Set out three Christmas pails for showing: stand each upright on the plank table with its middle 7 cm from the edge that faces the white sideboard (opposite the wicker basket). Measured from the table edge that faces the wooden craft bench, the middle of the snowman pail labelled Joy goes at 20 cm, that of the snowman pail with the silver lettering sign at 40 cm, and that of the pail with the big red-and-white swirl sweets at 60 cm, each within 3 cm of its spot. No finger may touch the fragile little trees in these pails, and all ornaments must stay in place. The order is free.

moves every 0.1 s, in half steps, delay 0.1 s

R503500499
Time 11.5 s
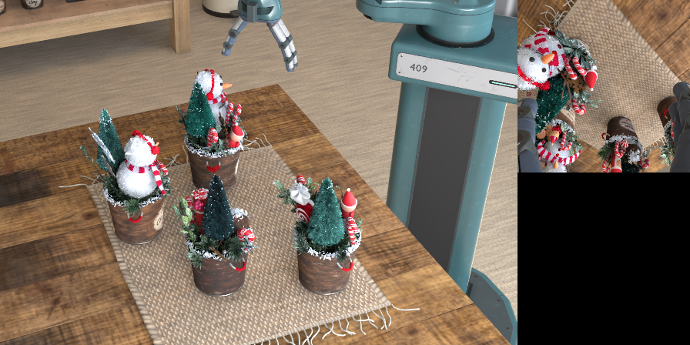C536 R506686590500600500593500464106t500437622i510562623m490562623e551601613

R504502497503496504500
R507506495509488509500
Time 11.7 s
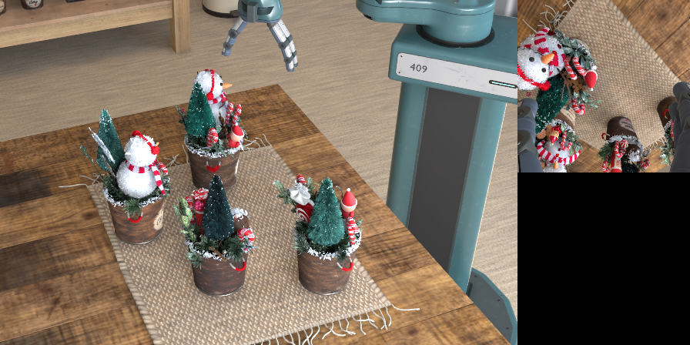C536 R506687590500600500593500464106t500437622i510562623m490562623e551601613

R514514491517476515500
R517522484525466522500
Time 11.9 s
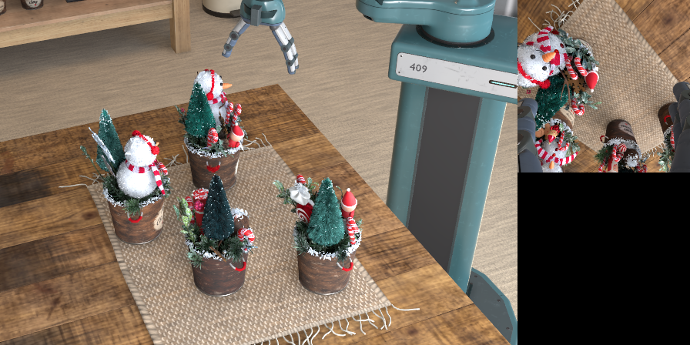C536 R507688590495600505595506470106t500437622i510562623m490562623e552601612

R520530479532456525500
R522538475537446528500
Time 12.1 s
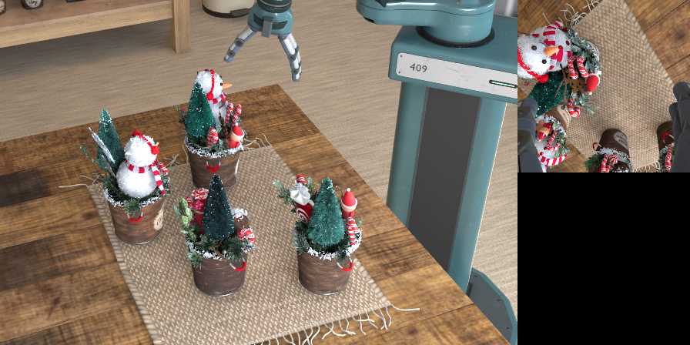C536 R509692588482597516598520491106t500437622i510562623m490562623e554601607

R522544475541442530500e495510441
R521546477544440532500e488522428
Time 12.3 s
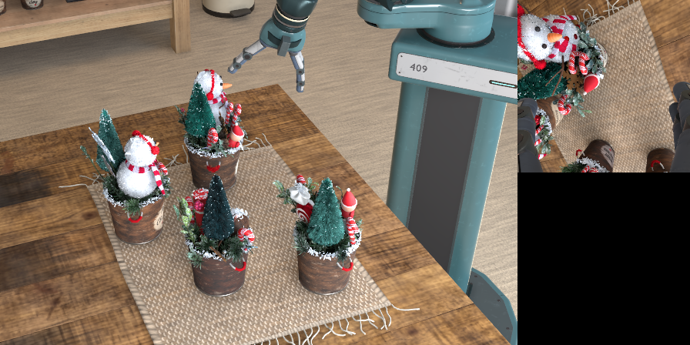C536 R511697585467591525594530516106t500437622i510562623m490562623e554602600

R517550480546442533500e493540413
R514556482544444532500e505564399
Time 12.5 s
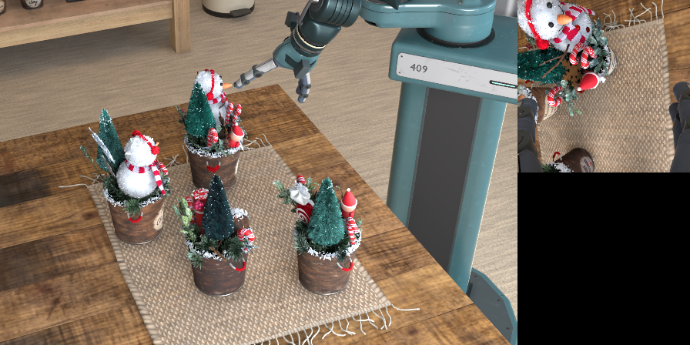C536 R513702583449580531583536543106t500437622i510562623m490562623e553606591

R511562488545450530500e518584399
R508566493545454530500
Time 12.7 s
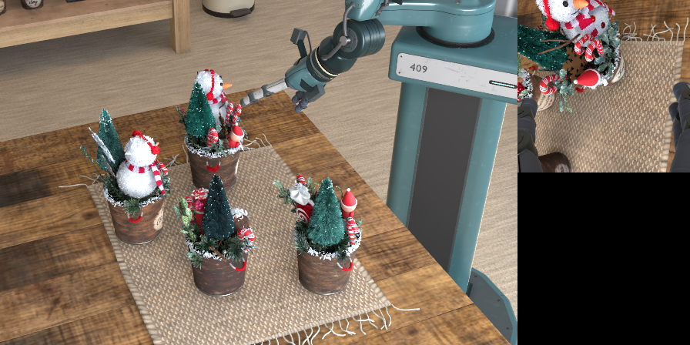C536 R514709581434568533568535564106t500437622i510562623m490562623e555615579

R504570500543460529500
R502574505543464529500
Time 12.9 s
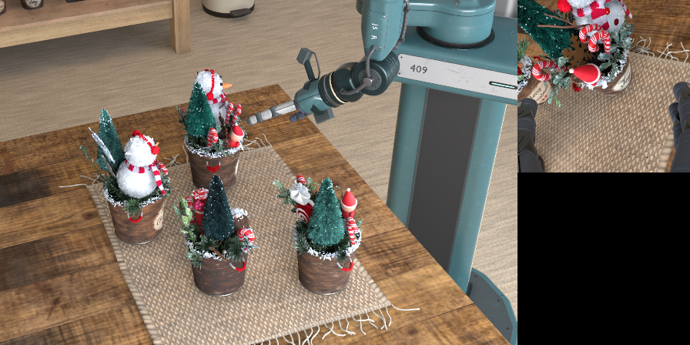C536 R514716581422554532553530579106t500437622i510562623m490562623e558628567

R500574513543468529500
R497574519542472528500
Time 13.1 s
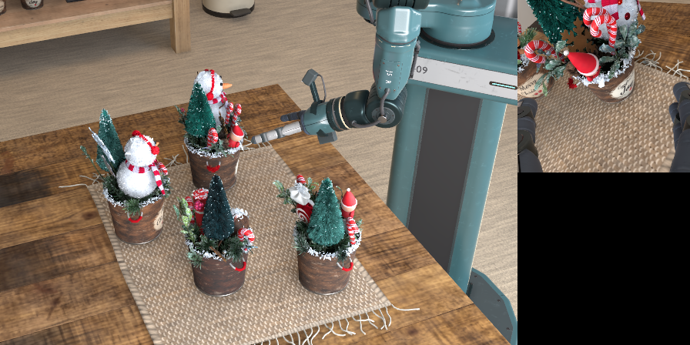C536 R513724582413539529540521589106t500437622i510562623m490562623e563645557

R496568521536476526500
R496560521531480523500
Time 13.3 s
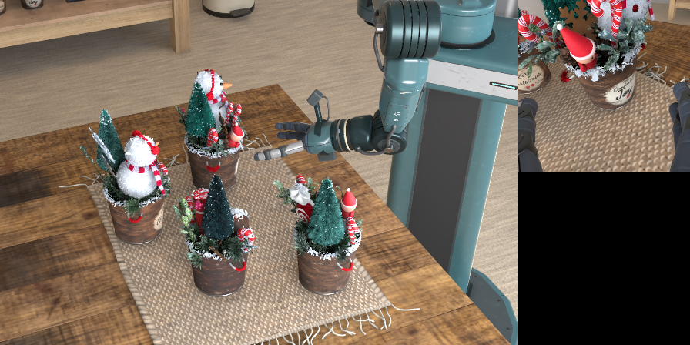C536 R513730583408528526531514594106t500437622i510562623m490562623e565654555

R497548519525484517500
R497534514517490511500
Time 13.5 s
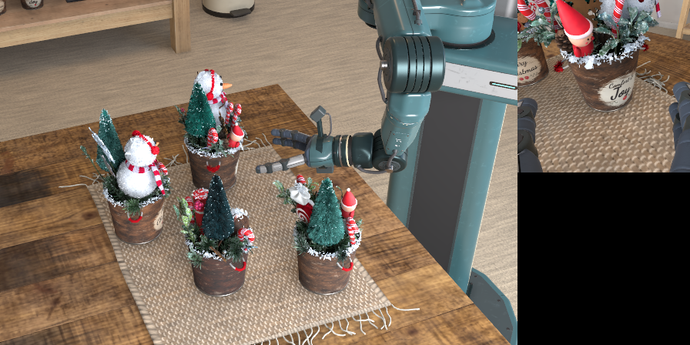C536 R512737585404516521522504597106t500437622i510562623m490562623e569674554

R499520511510494507500
hold
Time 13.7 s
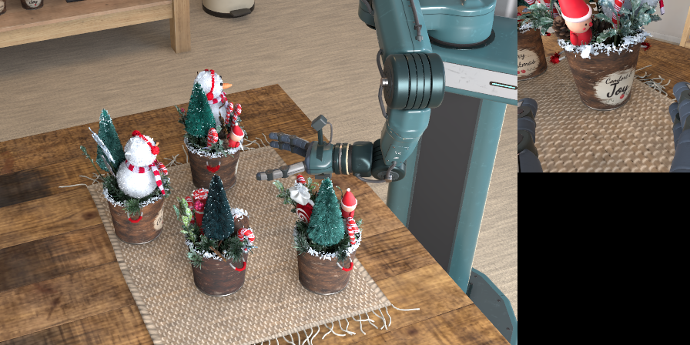C536 R512740586403512519520500598106t500437622i510562623m490562623e569679555

hold
hold
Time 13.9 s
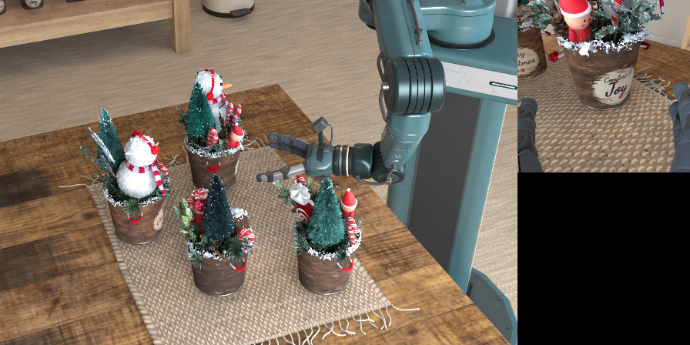C536 R512740586403512519519500598106t500437622i510562623m490562623e569680555

hold
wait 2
R501498503
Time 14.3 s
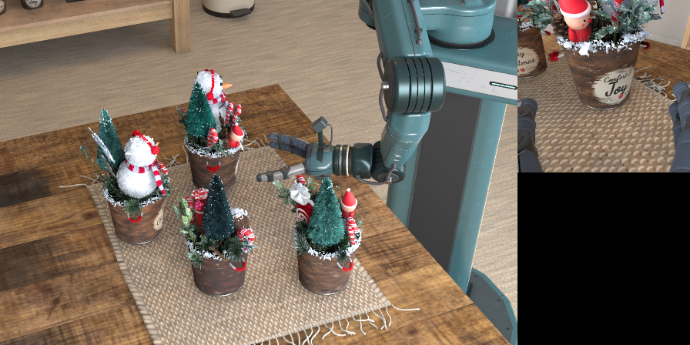C536 R512740587403512519519500598106t500437622i510562623m490562623e569680555

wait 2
R497502501
R487510504
